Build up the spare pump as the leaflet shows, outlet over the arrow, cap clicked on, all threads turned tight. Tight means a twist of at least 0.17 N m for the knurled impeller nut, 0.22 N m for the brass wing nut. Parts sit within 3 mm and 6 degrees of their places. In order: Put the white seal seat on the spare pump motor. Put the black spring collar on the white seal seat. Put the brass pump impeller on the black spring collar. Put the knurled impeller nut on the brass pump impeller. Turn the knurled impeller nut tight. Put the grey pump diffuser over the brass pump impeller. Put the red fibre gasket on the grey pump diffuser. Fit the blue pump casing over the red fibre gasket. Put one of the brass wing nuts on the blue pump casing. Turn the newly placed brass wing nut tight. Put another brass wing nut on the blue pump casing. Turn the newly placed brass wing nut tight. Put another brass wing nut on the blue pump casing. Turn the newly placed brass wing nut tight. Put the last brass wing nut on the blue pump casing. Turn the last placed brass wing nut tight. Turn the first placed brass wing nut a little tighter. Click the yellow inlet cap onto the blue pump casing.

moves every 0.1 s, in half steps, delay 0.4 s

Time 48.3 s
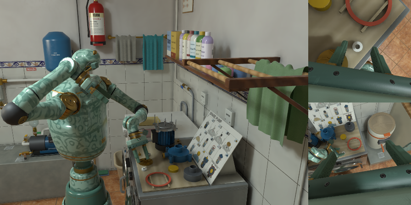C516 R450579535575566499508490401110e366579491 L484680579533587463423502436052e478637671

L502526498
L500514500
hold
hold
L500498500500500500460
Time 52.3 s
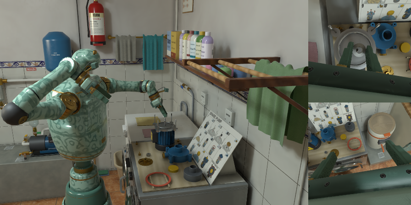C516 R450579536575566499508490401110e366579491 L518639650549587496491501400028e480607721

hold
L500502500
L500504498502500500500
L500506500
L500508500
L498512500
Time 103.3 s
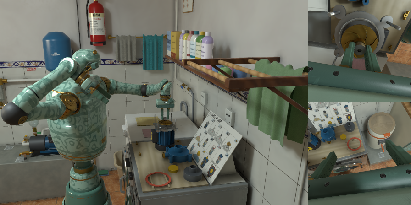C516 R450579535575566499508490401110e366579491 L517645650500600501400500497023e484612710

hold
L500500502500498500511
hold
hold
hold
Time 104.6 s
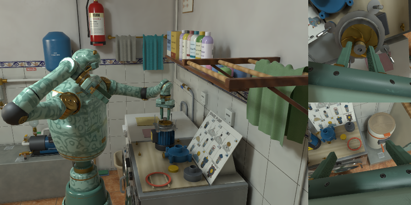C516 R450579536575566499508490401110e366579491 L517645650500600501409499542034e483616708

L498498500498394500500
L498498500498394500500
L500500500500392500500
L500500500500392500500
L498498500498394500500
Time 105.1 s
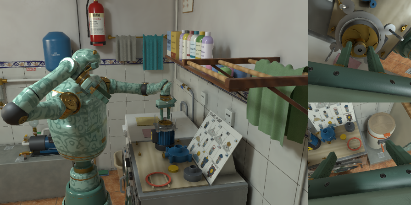C516 R450579536575566499508490401110e366579491 L517645650500600502412501452034e484609711

L498498500498394500500
L500498500500394500500
L500498500500394500500
L500498500500392500500
L498500500500392500500
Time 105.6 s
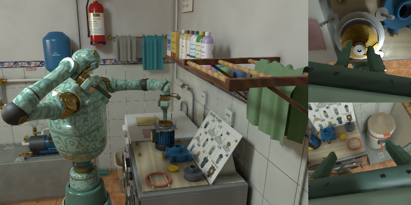C516 R450579535575566499508490401110e366579491 L517645650500600501496501400034e484600714

L498500500500394500500
L500498500500394500500
L500498500498392500500
L498498500498392500500
L498498500500394500500
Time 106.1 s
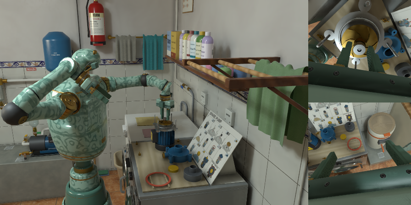C516 R450579536575566499508490401110e366579491 L517645650500600502583501445034e484592714

L500498500500394500500
L500500500498392500500
L498500500498394500500
L498498500500394502500
L500498500500392502500
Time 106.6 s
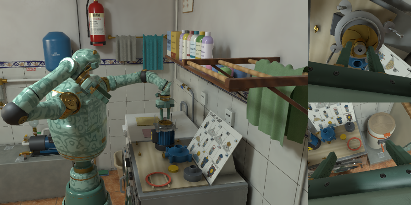C516 R450579536575566499508490401110e366579491 L517645650500600502591499542034e483585714

L500500500500400500479
L500498502500438498500
L500498502498486500500
L500496502500542500500
L500498502500586500500
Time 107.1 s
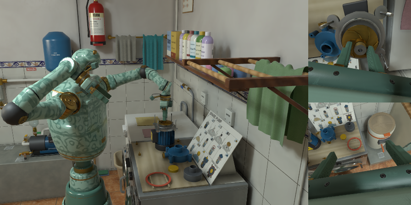C516 R450579536575566499508490401110e366579491 L517645650500600502511498599034e482577712

L500498502500606500500
L500498502500608500500
L500498502500608500500
L500498502500608500500
L500498502500606500500
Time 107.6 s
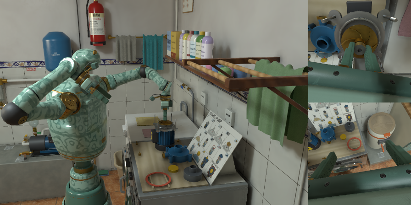C516 R450579535575566499508490401110e366579491 L517645651500600502516498599023e482578713

L500498502500606500500
L500498502502608500500
L500498502502608500500
L500498502500608500500
L500498502500608500500
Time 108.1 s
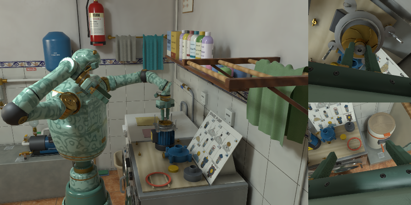C516 R450579535575566499508490401110e366579491 L517645650500600501593500537023e483586714

L500498502500606500500
L502498502500606500500
L502498502500608500500
L502498502500608498500
L500498502500608498500
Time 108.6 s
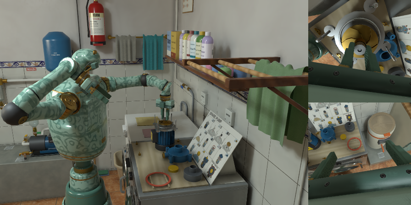C516 R450579535575566499508490401110e366579491 L517645650500600502579501439023e484594714

L500498502500608498500
L500498502500608500500
L500498502500608500500
L500498500500606500500
L500498500500606500500e499534488
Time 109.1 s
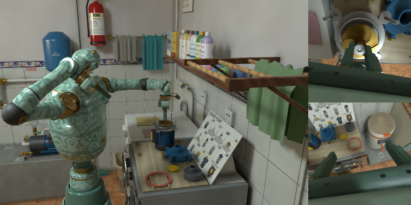C516 R450579535575566499508490401110e366579491 L517646650500600502489501401023e484601714

L500498500500608500500
L500498500500608500500
L500498500500608500500
L500498502500600500500
L500498502500562500500
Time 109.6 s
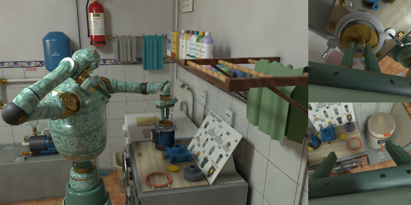C516 R450579536575566499508490401110e366579491 L517646650500600502410500457023e484609711

hold
hold
hold
L500500502500500500511
L500500502500492500500
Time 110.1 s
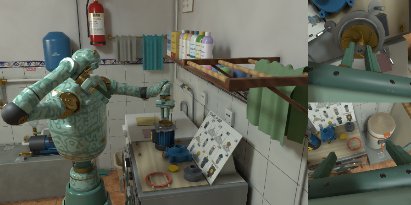C516 R450579535575566499508490401110e366579490 L517646650500600502410499543023e483616708

L500500500500454500500e502494504
L498498498500414500500
L498498498500396500500
L498496500498392498500
L498498500498392500500
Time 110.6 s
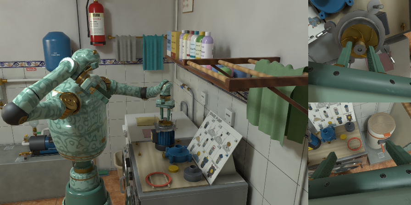C516 R450579536575566499508490401110e366579490 L517646651500600502409499542034e483616709

L498500500498394500500
L500500500500394500500e500476508
L500498500500394500500
L500498500500394500500
L498498500500392500500
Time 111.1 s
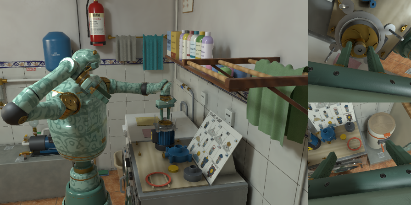C516 R450579536575566499508490401110e366579491 L517645650500600502412501452034e484608712

L498498500498392500500
L500498500498394500500
L500500500500394500500
L498500500500394500500
L498498500500394500500
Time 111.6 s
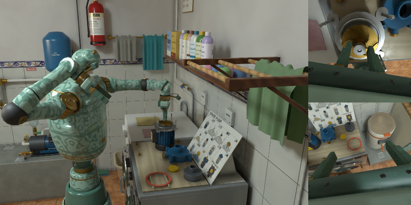C516 R450579536575566499508490401110e366579491 L517645650500600502495502400034e484600713

L500498500500394500500
L500498500500394500500
L500498500498392500500
L498498500498392500500
L498500500500394500500
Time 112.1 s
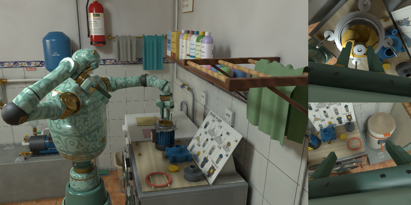C516 R450579535575566499508490401110e366579491 L517646650500600502583501444034e484592714

L500500500500394500500
L500498500500394500500
L498498500498394502500
L498498500498394500500
L500498500500392500500
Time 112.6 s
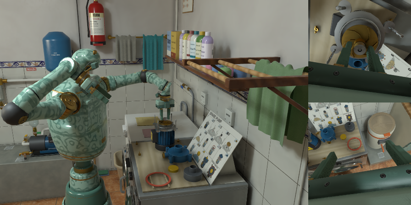C516 R450579536575566499508490401110e366579491 L517646650500600502591499541034e483585714

L500498500500400500479
L500498502500438500500
L500498504500486500500
L500500504500544500500
L500500502500590500500
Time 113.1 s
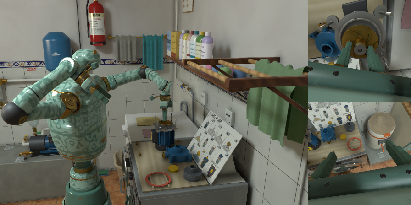C516 R450579536575566499508490401110e366579491 L517645650500600502513498599034e482578712

L500500500500608500500
L500500502502612500500
L500500502500612500500
L500500502500612500500
L500500502502610500500
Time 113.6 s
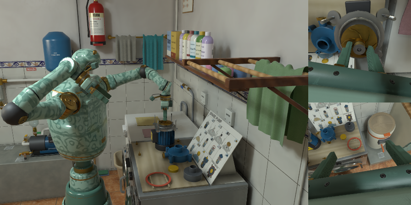C516 R450579536575566499508490401110e366579491 L517645651500600501520499598024e482578713

L500500502502610500500
L500500502500612500500
L500500502500612500500
L500500502500612500500
L502500502502612500500
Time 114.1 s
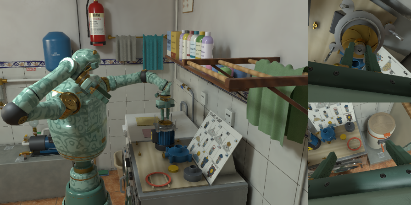C516 R450579535575566499508490401110e366579491 L517645650500600502595500530023e483587714

L502500502502612500500
L502500502500612500500
L502500502500612500500
L502500502500610498500
L502500502500610498500
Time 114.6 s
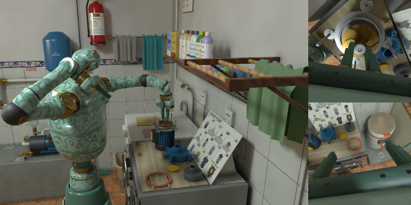C516 R450579535575566499508490401110e366579491 L517645650499600502572501431023e484594714

L502500502500612500500
L502500502500612500500
L502500502500612500500
L502500502500612500500
L500500502500604500500
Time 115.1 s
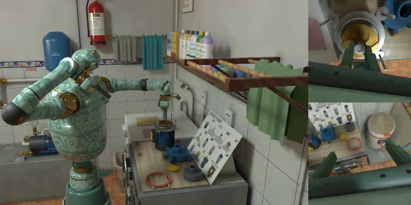C516 R449579535575566499508490401110e366579491 L517645650500600502475501403023e484602713

L500500500500564500500
L500500500500522500500
hold
hold
L500500502500548500500e498522492
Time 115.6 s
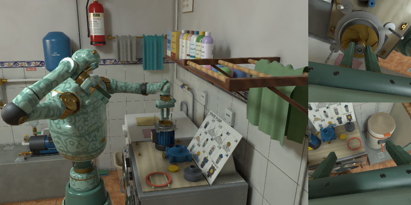C516 R450579535575566499508490401110e366579491 L517646650500600502404500473023e484610711

L500500502500588500500
L500500500500564500500
L500500500500524500500
hold
hold
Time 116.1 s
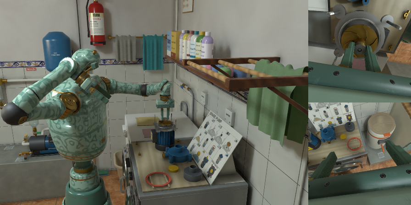C516 R450579535575566499508490401110e366579491 L517646650500600502400500497023e484612710

L500500502500500500511
L502500502500494500500
L500500500500458500500
L498498498500422500500
L498498498500406498500
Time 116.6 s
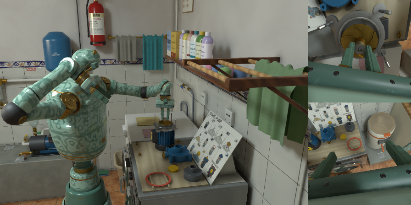C516 R450579536575566499508490401110e366579491 L517645650500600502403499526023e483615709

L498498500498402498500
L500500500498402500500
L500500500498402500500
L500498500500402500500e500478508
L498498500500408500480
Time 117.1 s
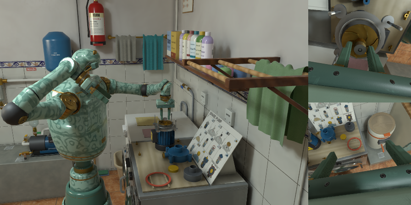C516 R450579535575566499508490401110e366579491 L517646650500600502403500477034e484610711

L498498500500444500500
L500498500500482500500
hold
L500498502500504500500
L500498502500526500500
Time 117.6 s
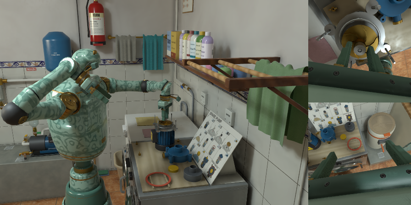C516 R450579535575566499508490401110e366579491 L517646650500600502460502408026e484603713

L500498502500552500500
L500498502500564500500
L500498502500562500500
L500498502500540500500
L500498502500516498500
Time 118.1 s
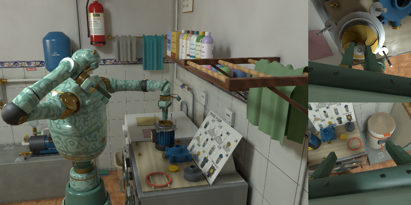C516 R450579535575566499508490401110e366579491 L517646650500600502460501408023e484603713

hold
hold
L500500502502550500500
L500500502502590500500
L500500502500564500500
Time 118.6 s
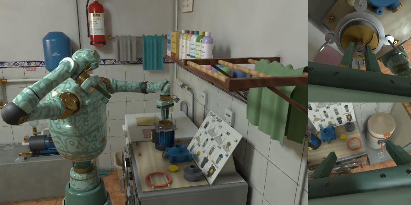C516 R450579535575566499508490401110e366579491 L517646650500600501427501431024e484606712

L500500502500524500500
hold
hold
L500500502500528500500
L500500502500552500500
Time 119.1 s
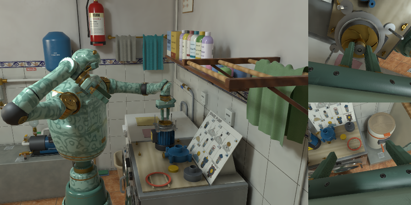C516 R450579535575566499508490401110e366579491 L517646650500600501406500467024e484609711

L502500500500538500500
hold
hold
L500500500500528498500e498514494
L500500500500550498500
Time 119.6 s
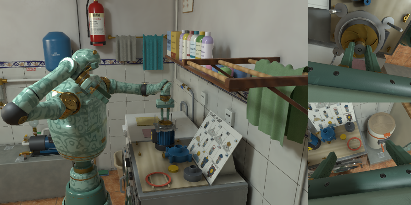C516 R450579535575566499508490401110e366579491 L517646650500600501401500487024e484611711

L500500500500538500500
hold
hold
hold
R500500502500498500500
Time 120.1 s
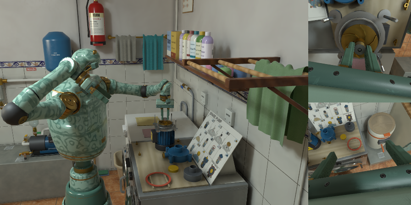C516 R450579535575566499508490401110e366579490 L517646650500600501401500511024e483613710

R502500508502494500500
R505500518504486500500
R506502528504478498500e502506500
R508502539506472496500e504510498
R507496548510466495500e510516495
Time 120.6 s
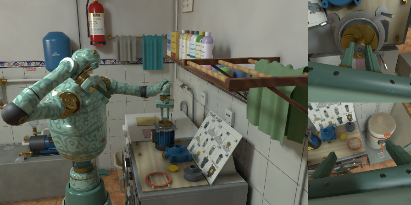C516 R450579536575566500509490401110e366579490 L517646650500600501401500517023e483614710

R509492557512460493500e515520491
R506486564517456489500e516520493
R504476572523452483500e518524493
R502462576527450480500e523526491
R498448576534452474500e529528490
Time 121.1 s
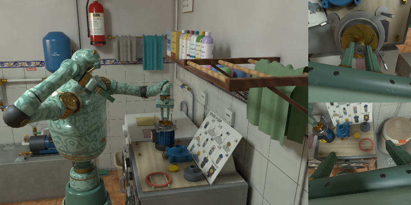C516 R451579546574563523533495406110e367581490 L517646650500600501401500517023e483614710

R496434570542454470500e529534492
R497418560548458467500e531536492
R502404542554468465500e534534494
R509394523560478465500e538534494 Le500500500
R520392499564488468500e542532494
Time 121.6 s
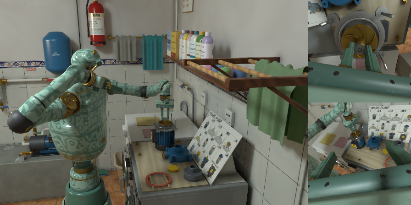C516 R452570566563539567571506429110e372587488 L517646650500600501401500517023e483614710

R536396474568500472500e540530496
R553410451567512482500e540528498
R572432432565524492500e544528500
R593460419558532503500e544528500
R607496416549540517500e546520505
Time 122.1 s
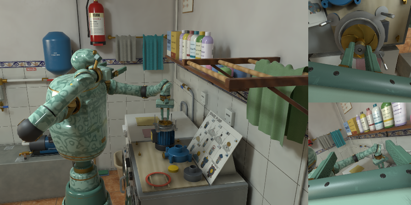C516 R454544572550480584587512452110e381595486 L517646650500600501401500517023e483614710

R617532420540544528500e546520505
R616566430528544540500e546520507
R611600444515544551500e546516509
R600626462501540558500e544512508
R583644479490532564500e543510510
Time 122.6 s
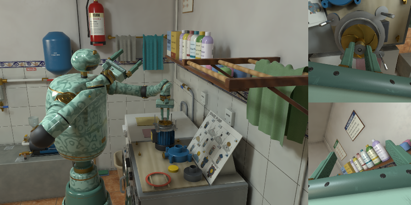C516 R478533553570446547571541442110e392601486 L517646650500600501401500517023e483614710

R562654494480524567500e541508510
R540656506472514567500e537502510
R519652515466506566500e537504510
R501638520462498562500e537504512
R487626521461492558500e537500514
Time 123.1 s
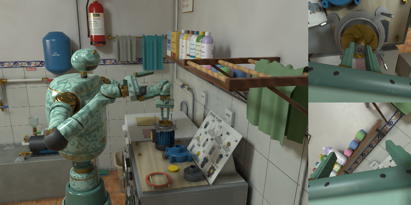C516 R504564542598487514519565427110e404606489 L517646650500600501401500517023e483614710

R479612519463488552500e531498512
R473594517465484546500e527498512
R469578514468482542500e525498511
R469562512472484536500e524498509
R471550508476484529500e520498509
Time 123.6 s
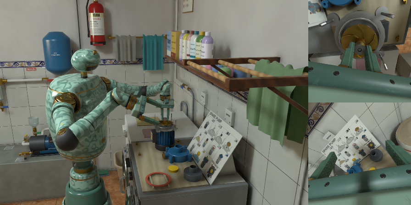C516 R506603546589546506488537408110e413607492 L517646650500600501401500517023e483614710

R478538507481486523500
R482526503485490517500
R488516503491492510500
R494506502496496504500
hold
